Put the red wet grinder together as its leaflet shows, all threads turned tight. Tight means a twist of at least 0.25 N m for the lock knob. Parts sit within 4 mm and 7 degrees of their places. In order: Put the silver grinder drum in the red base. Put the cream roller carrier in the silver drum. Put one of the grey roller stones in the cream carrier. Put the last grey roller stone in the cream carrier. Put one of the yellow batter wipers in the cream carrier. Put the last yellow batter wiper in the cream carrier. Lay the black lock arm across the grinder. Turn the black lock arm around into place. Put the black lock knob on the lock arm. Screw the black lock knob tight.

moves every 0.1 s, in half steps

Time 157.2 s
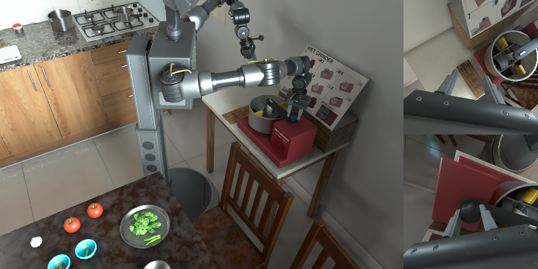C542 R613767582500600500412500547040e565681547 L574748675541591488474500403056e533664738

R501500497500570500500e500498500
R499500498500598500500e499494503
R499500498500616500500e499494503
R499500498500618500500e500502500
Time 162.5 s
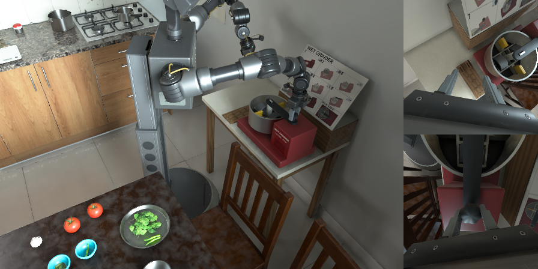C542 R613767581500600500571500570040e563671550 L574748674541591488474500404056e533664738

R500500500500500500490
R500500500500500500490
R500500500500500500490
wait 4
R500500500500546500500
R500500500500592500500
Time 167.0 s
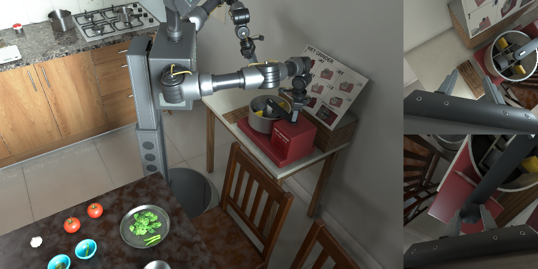C542 R613767581500600500522500598040e565684547 L574748675541591488474499404056e533664738

hold
hold
R500500500500500500511
hold
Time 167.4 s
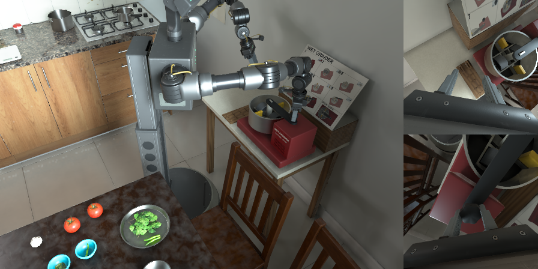C542 R613767581500600500525500597043e565684547 L574748674541591488474500404056e533664738

hold
hold
R500500500500492500500
R500500500500454500500
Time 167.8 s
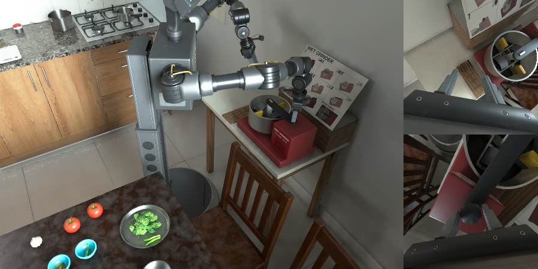C542 R613767581500600500524500597051e565684547 L574748674541591488474500403056e533664738

R500498500500410500500
R498498501500382500500
R497500499500378500500
R499500498500378500500e496470506
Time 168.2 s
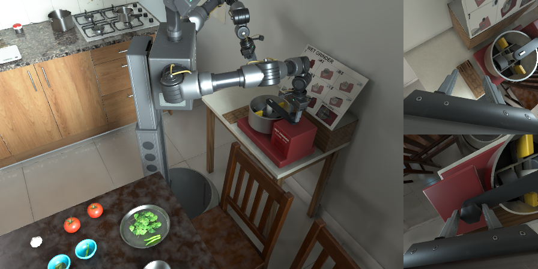C542 R613767581500600500458500591051e565680547 L574748674541591488474500403056e533664738

R500500500500376500500
R500498500500376500500
R498500501500378500500e498488505
R499498498500378500500e500500500
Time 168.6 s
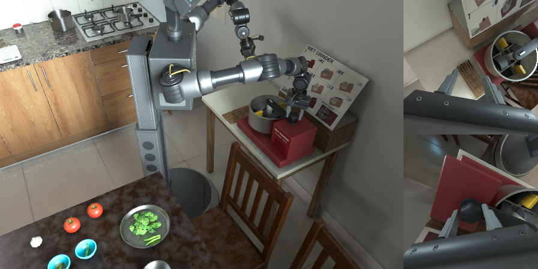C542 R613767581500600500405500530051e564675548 L574748675541591488474499403056e533664738

R500500500500376500500
R502500499500378500500e500500500
R500500500500378500500e500500500
R498500501500378500500e500502496
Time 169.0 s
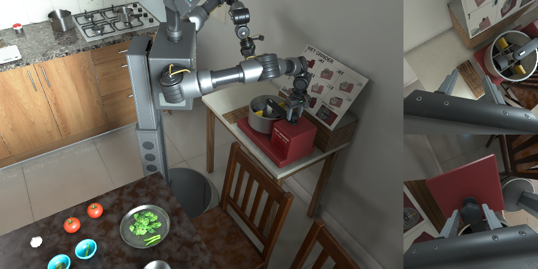C542 R613767581500600500413500451051e564676549 L574748674541591488474500403056e533664738

R500500500500376500500e499500498
R500500500500376500500e499500498
R500500500500376500500e499500498
R500500500500376500500e500500500
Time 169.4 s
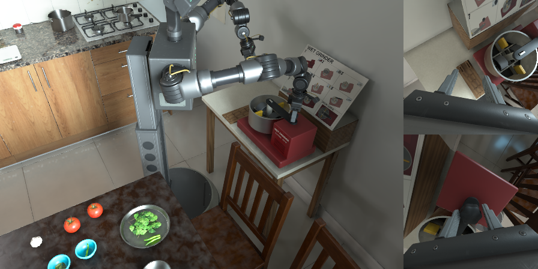C542 R613767581500600500468500405051e564676549 L574748674541591488474500404056e533664738

R500500500500384500500
R500500500500422500500e499496498
R499500498500466500500
R500498500
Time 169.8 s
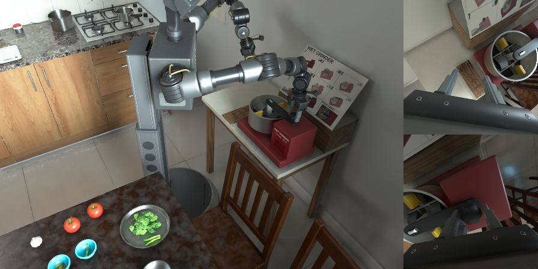C542 R613767581500600500532500405051e564675549 L574748675541591488474499403056e533664738

R499500498500500500460
R500500500500500500460
R500500500500500500460
R500500500500500500460
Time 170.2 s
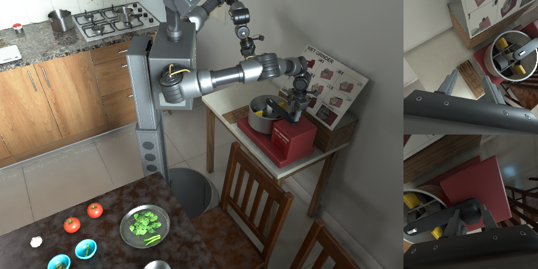C542 R613767581500600500533500406041e564675549 L574748674541591488474500403056e533664738

R499500498500500500490
R499500498500500500490
R499500498500500500490
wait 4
R500500500500544500500
R500500500500588500500
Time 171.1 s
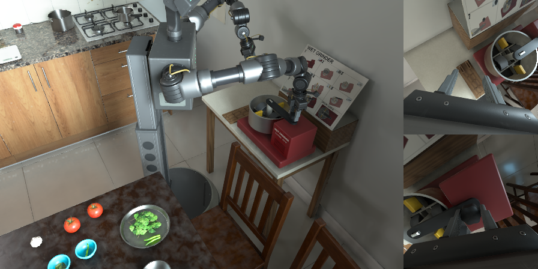C542 R613767581500600500526500403040e564676549 L574748675541591488474499403056e533664738

R500500500500616500500
R500500500500618500500
R500500500500620500500
R500500500500618500500e501510497
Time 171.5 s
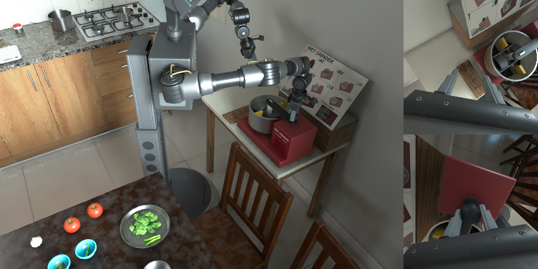C542 R613767581500600500442500419040e565681547 L574748674541591488474500404056e533664738

R500500500500618500500e500500500
R500500500500618500500e500500500
R500500500500618500500e500500500
R500500500500616500500
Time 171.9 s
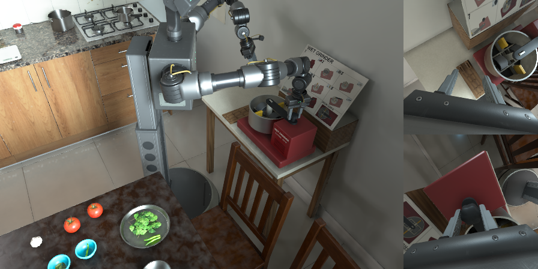C542 R613767581500600500401500484040e565681547 L574748674541591488474500404056e533664738

R501500502500592500500e500500500
R501500502500568500500
R501500502500554500500e499492503
R501500502500550500500
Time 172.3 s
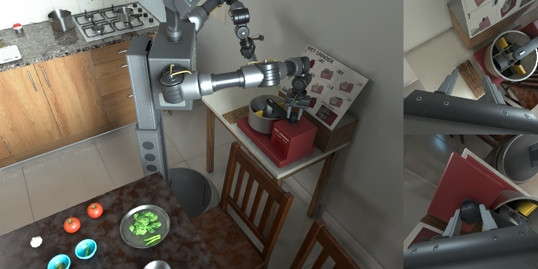C542 R613767581500600500405500531040e565682547 L574748674541591488474500404056e533664738

R503500501500548500500
R503500501500546500500e500500504
R503500501500538500500
R500500500500498500500
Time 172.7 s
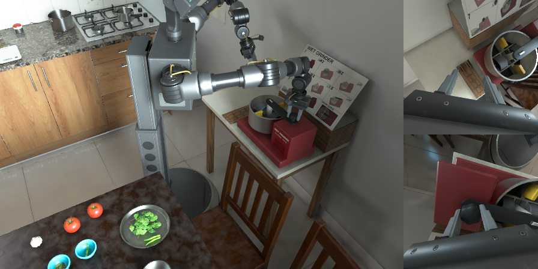C542 R613767581500600500416500554040e565681547 L574748674541591488474500404056e533664738

hold
hold
hold
hold
R500500500500510500500
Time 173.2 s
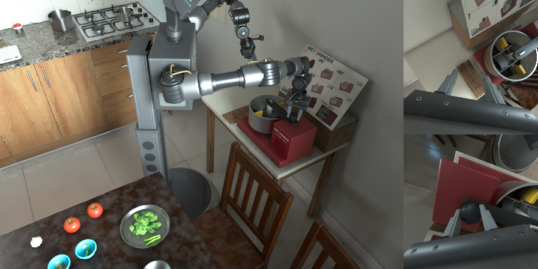C542 R613767581500600500412500548040e565681547 L574748674541591488474500403056e533664738

R500500500500522500500
R500500500500522500500
hold
hold
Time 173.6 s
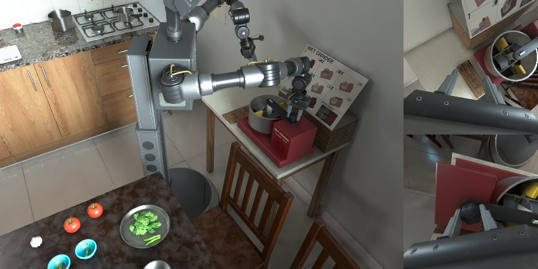C542 R613767581500600500418500557040e565682547 L574748674541591488474500403056e533664738

hold
R500500500500502500522
hold
hold
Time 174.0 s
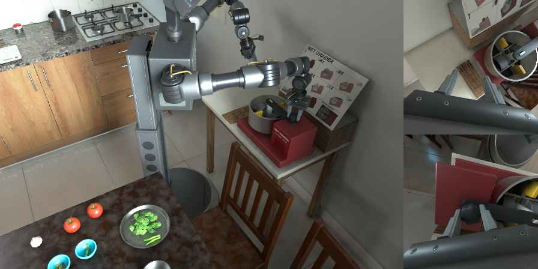C542 R613767581500600500418500557047e565682547 L574748674541591488474500403056e533664738

hold
R500500500
hold
R500496500
R500488500
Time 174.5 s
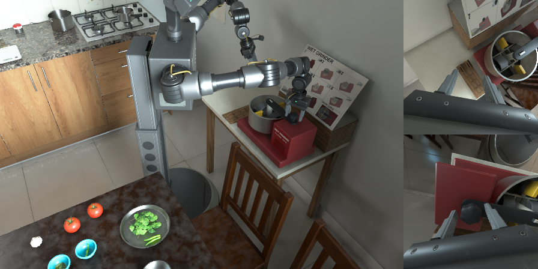C542 R613767581500600500418500558062e565682547 L574748674541591488474500403056e533664738

R500472500
R500456500e495464498
R497444497501500497500e492442490
R493436492502500493500
